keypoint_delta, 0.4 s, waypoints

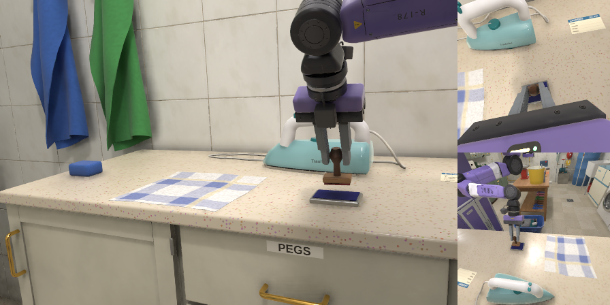R 193 153 718, 21 87 45, 90 0 -43, 26. Camera 239, -1 18 98, 100 6 0

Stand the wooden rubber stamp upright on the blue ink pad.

R497521495480500511520499492
